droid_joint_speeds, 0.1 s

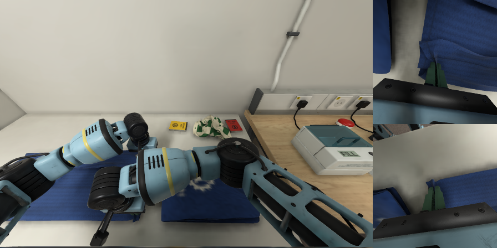R joints 93 -17 -96 88 72 -89 105, 285 175 872, 1 -1 -100, -2 100 -1, 4. L joints 80 35 -67 97 66 -96 56, 496 182 870, 0 0 -100, 0 100 0, 2. Torso joints 456. Base. Head 0 42. Camera 168 0 1378, 74 0 -67, 0 -100 0

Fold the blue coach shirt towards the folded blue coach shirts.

[0.10, 0.01, 0.16, 0.11, 0.10, -0.14, 0.09, 0.99, 0.15, -0.06, 0.05, 0.00, 0.11, -0.25, 0.05, 0.99, 0.001, 0.000, 0.000, 0.00, 0.00, 0.00]
